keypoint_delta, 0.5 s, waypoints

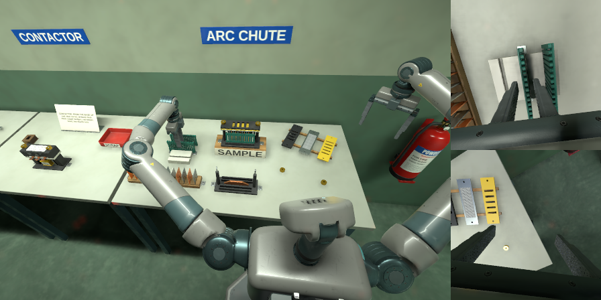R 612 646 696, 0 100 0, 73 0 -68, 128. L -296 842 854, 0 100 0, 13 0 99, 32. Base. Camera 923, -4 73 68, 100 6 0

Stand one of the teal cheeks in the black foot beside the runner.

R500500500 L500497500496500474503500524 B500500500
